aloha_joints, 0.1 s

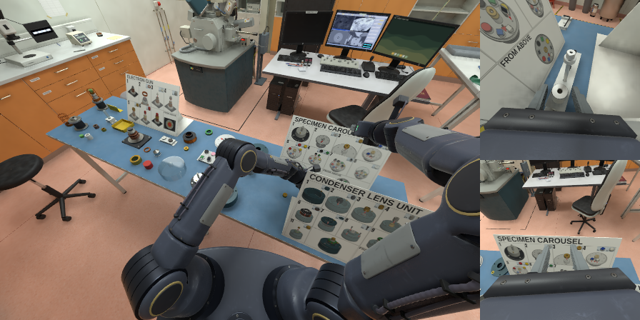R joints -51 18 -77 104 51 15 121, 564 -382 330, 81 -14 -57, -17 -99 0, 40. L joints -33 81 4 66 -121 -29 -111, 468 -320 34, -3 -79 -61, -100 4 0, 48. Torso joints 567. Base. Camera 49 6 726, 63 7 -77, 11 -99 0
[-0.576, 1.414, 0.063, 1.152, -2.111, -0.500, -1.939, 0.43, -0.886, 0.313, -1.343, 1.809, 0.892, 0.259, 2.111, 0.37, 0.567, 0.000, 0.000, 0.000]

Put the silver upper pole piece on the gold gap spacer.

[-0.577, 1.414, 0.062, 1.152, -2.111, -0.498, -1.940, 0.10, -0.886, 0.313, -1.344, 1.809, 0.892, 0.259, 2.111, 0.37, 0.567, 0.000, 0.000, 0.000]
